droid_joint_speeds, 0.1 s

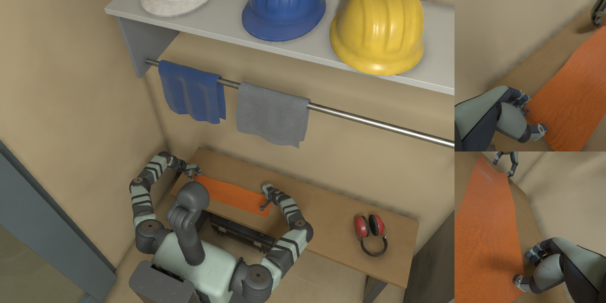R joints 75 19 70 61 16 0 -91, 614 -30 467, 10 10 -99, 69 71 14, 37, tips 14 16 104, 18 65 105, 3 65 105, -11 65 102. L joints 65 49 100 50 49 -15 -91, 565 350 477, -23 -31 -92, -97 17 18, 36, tips 12 -15 104, 18 -64 105, 4 -64 105, -10 -63 102. Torso joints 441. Camera -287 -379 2149, 51 31 -80, 43 -90 -8

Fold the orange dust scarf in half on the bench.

[0.00, 0.00, 0.00, 0.00, 0.00, 0.00, 0.00, 0.46, 0.000, 0.000, 0.000, 0.000, 0.000, 0.000, 0.000, 0.000, 0.000, 0.000, 0.000, 0.000, 0.17, -0.28, -0.20, -0.58, 0.04, -0.27, -0.15, 0.57, 0.000, 0.000, 0.000, 0.000, 0.000, 0.000, 0.000, 0.000, 0.000, 0.000, 0.000, 0.000, 0.000]
